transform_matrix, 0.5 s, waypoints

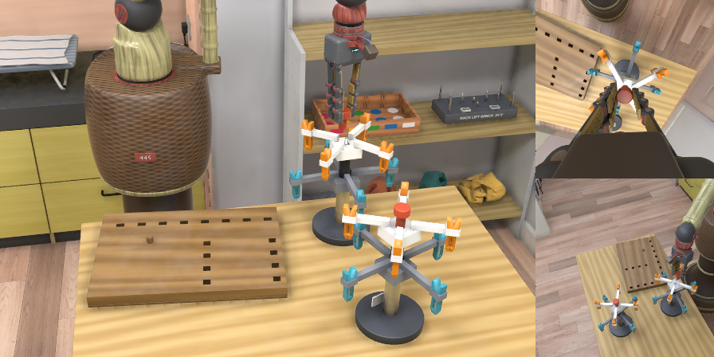R 540 501 320, 0 -1 -100, -48 88 -1, 29. Camera 1973 252 1059, -84 5 -54, 6 100 0
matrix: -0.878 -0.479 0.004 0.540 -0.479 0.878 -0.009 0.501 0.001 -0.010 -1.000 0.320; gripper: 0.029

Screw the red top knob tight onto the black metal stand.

matrix: -0.860 -0.510 0.002 0.539 -0.510 0.860 0.002 0.502 -0.002 0.001 -1.000 0.318; gripper: 0.020
